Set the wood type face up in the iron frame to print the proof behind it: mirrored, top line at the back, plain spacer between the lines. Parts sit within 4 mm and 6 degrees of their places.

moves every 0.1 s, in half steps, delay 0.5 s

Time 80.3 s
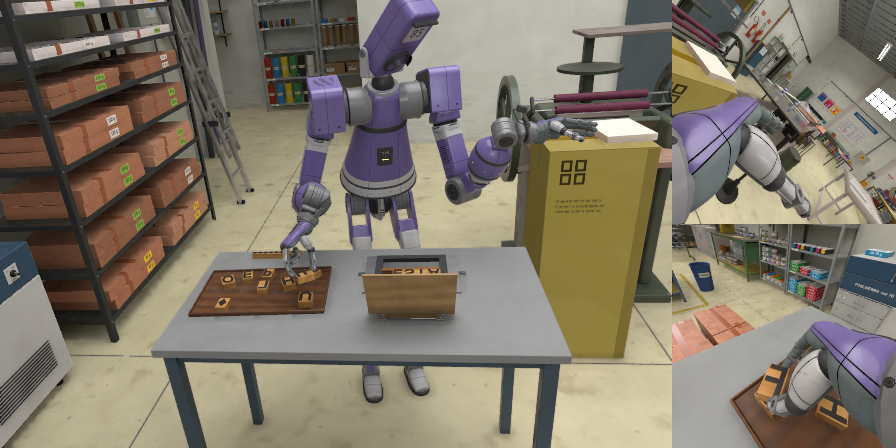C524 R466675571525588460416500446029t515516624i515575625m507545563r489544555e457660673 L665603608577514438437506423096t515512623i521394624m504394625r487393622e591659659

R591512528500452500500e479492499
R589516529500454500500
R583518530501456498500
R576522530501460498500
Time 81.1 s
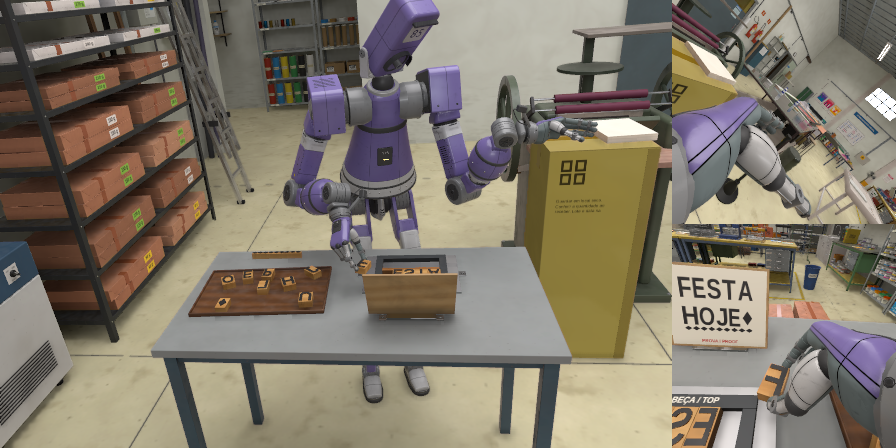C524 R505679584545588486470500405029t515516624i515575625m507545563r489544555e450657675 L665603608577514438437506423096t515512623i521394624m504394625r487393622e591659659

R505504503
hold
hold
Rt500514498
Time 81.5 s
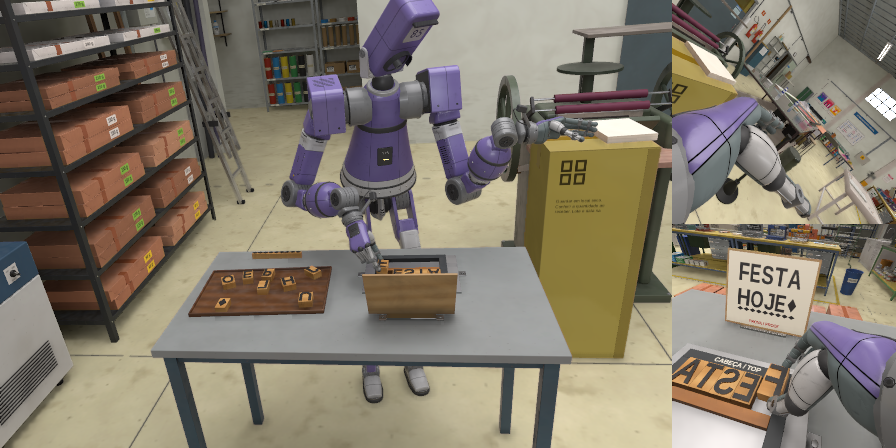C524 R514684588547588493486500401029t515516624i515575625m507545563r489544555e449657674 L665603608577514438437506423096t515512623i521394624m504394625r487393622e591659659

R498504499500498500500
R500510500
R500512500501498498500
R500512500501498498500
R501508498500498500500
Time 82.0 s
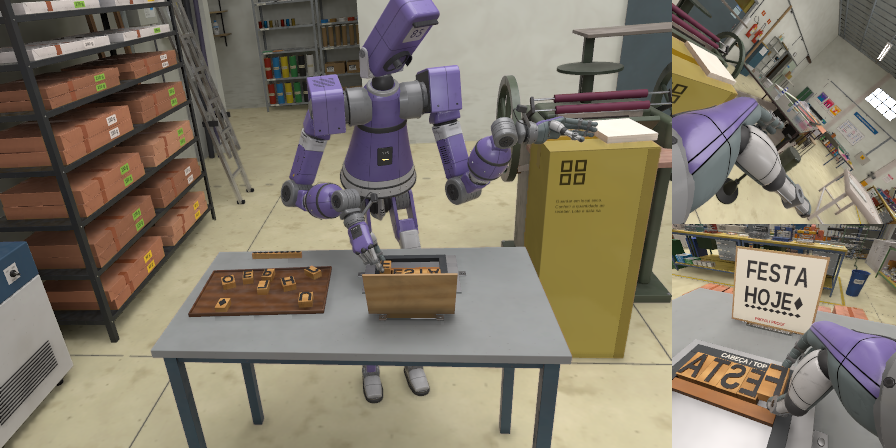C524 R515685588547588493487500401029t515516624i515575625m507545563r489544555e449657675 L665603608577514438437506423096t515512623i521394624m504394625r487393622e591659659

R506506499
R508504498
R506506499
R500508500
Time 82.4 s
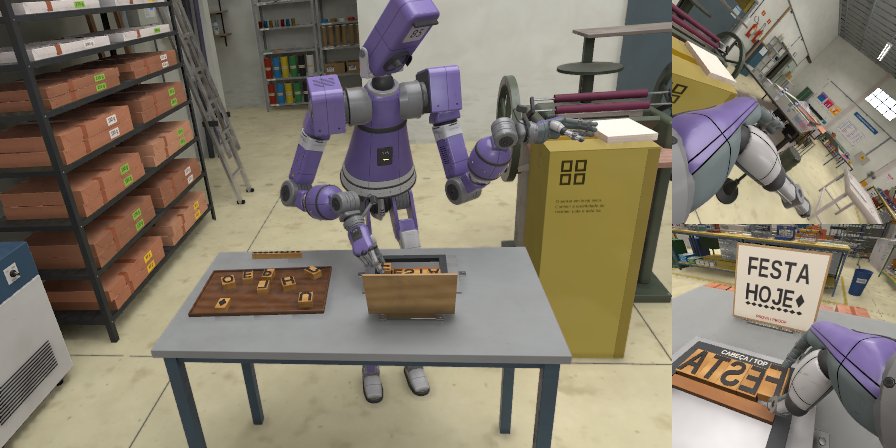C524 R515687588548588495489500401029t514516624i515575625m507545563r489544555e449657675 L665603608577514438437506423096t515512623i521394624m504394625r487393622e591659659

R497512501
R497510501
R499508497
R499504494
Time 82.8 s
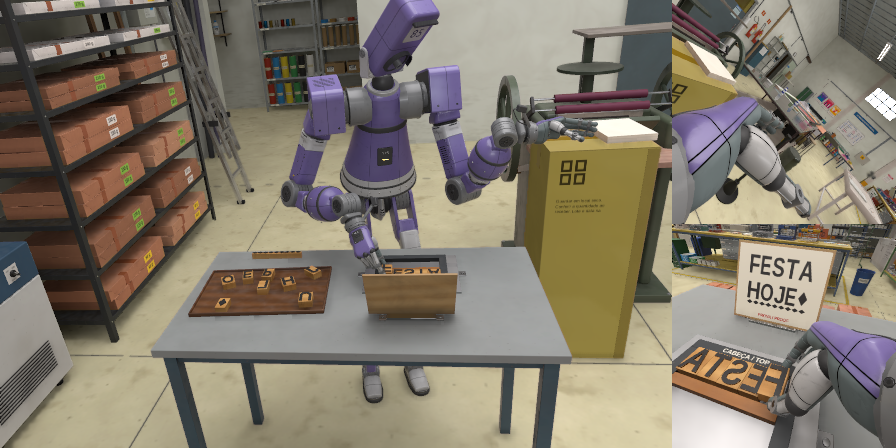C524 R516688588548588495489500401029t514516624i515575625m507545563r489544555e450657674 L665603608577514438437506423096t515512623i521394624m504394625r487393622e591659659

hold
hold
Ri502488498
Rt500507499i501494499
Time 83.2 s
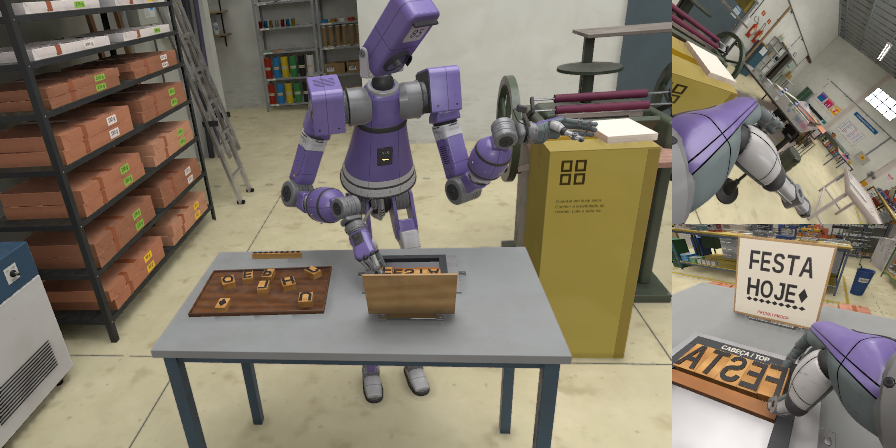C524 R516690588548588495489500401029t514516624i515575625m507545563r489544555e450657675 L665603608577514438437506423096t515512623i521394624m504394625r487393622e591659659

Rt500499500i499500500
Ri500501500
Rt500499500i500502500
Rt500499500i500502500
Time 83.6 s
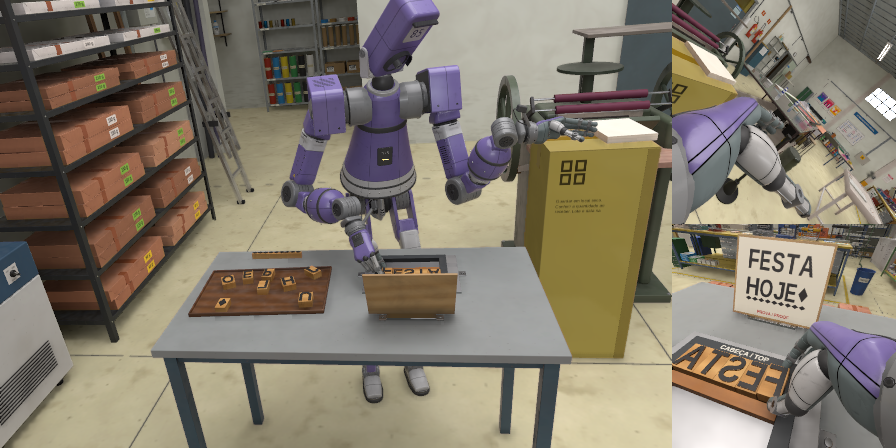C524 R516690587548588495489500401029t515516624i515575625m507545563r489544555e450657674 L665603608577514438437506423096t515512623i521394624m504394625r487393622e591659659

Rt500497500i500503500
Rt500496500i500504500
Rt500498500m500499504r500498503
Rt500501500m500500506r501497506
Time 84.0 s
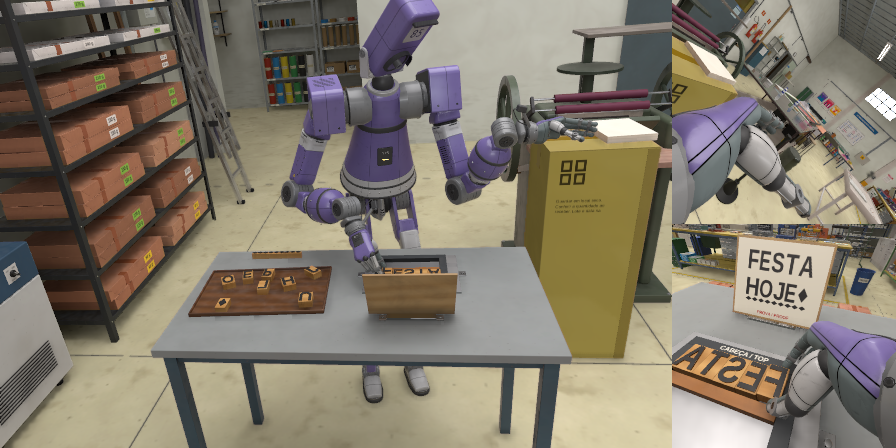C524 R516690587548588495489500401032t515513625i515576625m507545563r489544555e450657674 L665603608577514438437506423096t515512623i521394624m504394625r487393622e591659659

Rm500500506r501498507
R500492500m500500506r500499506
R500478500m500499505r500499505
R496462499
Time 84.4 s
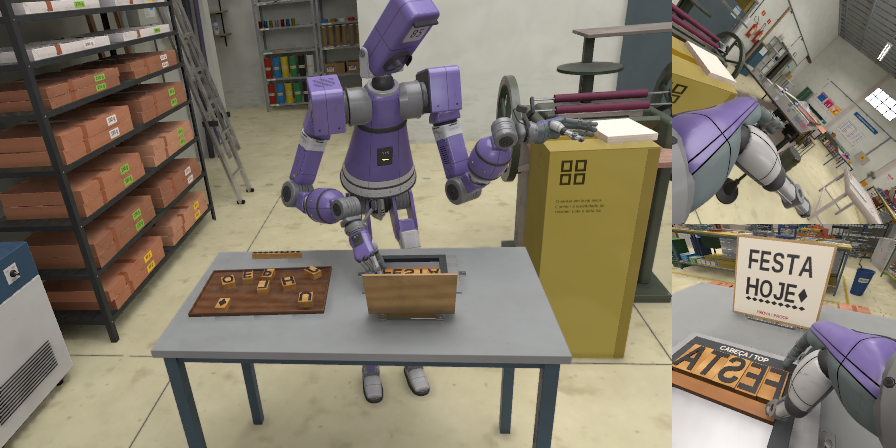C524 R516690587548588495489500401037t514510625i515580625m507544565r489542557e450657674 L665603608577514438437506423096t515512623i521394624m504394625r487393622e591659659

R487454498501500503500m500500502e483492479
R471456493502500508500
R452462490503500514500i500501500
R434470488502500518500t500499500i500502500
